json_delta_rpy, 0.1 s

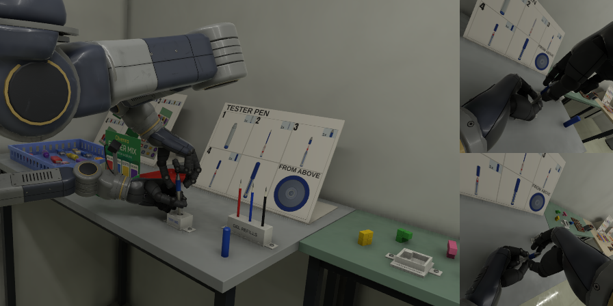R 522 10 971, 6 -5 -100, 83 -55 8, 23, tips 15 28 124, 24 67 125, 6 66 125, -10 40 66, -22 39 59. L 527 -3 918, 11 -96 -26, -99 -11 0, 0, tips 17 -42 121, 18 -49 123, 6 -45 63, -10 -43 56, -22 -42 51. Base. Camera -84 -656 1248, 75 63 -22, 66 -75 8

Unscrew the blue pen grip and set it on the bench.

{"right": {"position": {"x": 0.3, "y": 0.1, "z": -0.4}, "rotation": {"roll": 0.8, "pitch": -0.6, "yaw": -11.7}, "grip": 0.19, "thumb": {"thumb_x": 0.4, "thumb_y": 1.2, "thumb_z": -0.2}, "index": {"index_x": -0.1, "index_y": -0.9, "index_z": -0.1}, "middle": {"middle_x": 0.0, "middle_y": -1.3, "middle_z": -0.1}}}
